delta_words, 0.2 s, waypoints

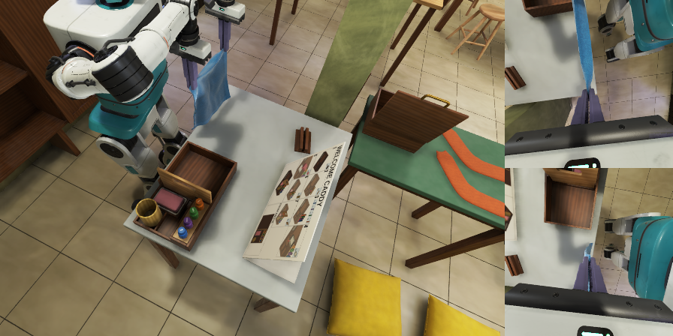R -138 647 702, -1 100 0, -91 0 40, 4. L -41 646 920, 0 100 0, -91 0 41, 4. Base. Camera 935, 9 86 51, 99 -10 0

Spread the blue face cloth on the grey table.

R right 0 tipaway 0 close 4 L tipaway 0 close 4 B500500500
